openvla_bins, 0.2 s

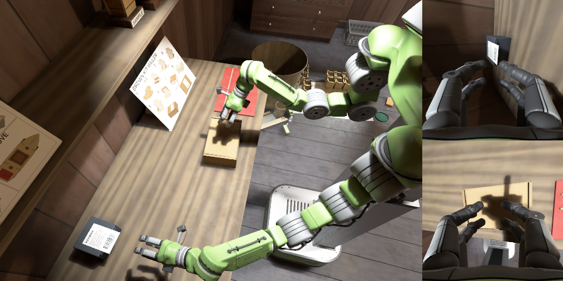R 60 -91 1039, -35 61 71, 22 -68 70, 30, tips 18 -23 147, 18 23 147, -18 23 147, -18 -23 147. L -222 353 791, -88 2 47, 39 60 70, 22, tips 19 19 147, 18 -19 146, -18 -19 147, -18 19 146. Base. Camera 996, -3 -56 -83

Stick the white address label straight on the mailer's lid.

128 128 128 128 128 128 61 128 128 128 128 128 128 128 128 128 128 128 128 128 128 128 128 128 128 43 128 128 128 128 128 128 128 128 128 128 128 128 151 159 124
